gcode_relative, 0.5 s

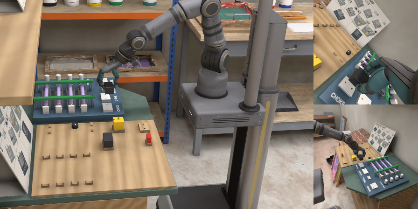R 519 98 136, 0 -1 -100, 100 0 0, 29, tips 12 17 105, 18 58 106, 3 59 106. Base. Camera 683 1839 969, -18 -87 -46, -98 18 5

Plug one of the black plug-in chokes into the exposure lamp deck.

G91 G1 X1.2 Y-0.8 Z-0.5 A0.0 B0.0 C0.0 S13.2
M100 (thumb) 2.5 15.8 -7.0
M100 (index) -0.8 -11.5 -4.9
M100 (middle) 0.3 -5.1 -2.5
M100 (base) 0.7 -0.9 0.0
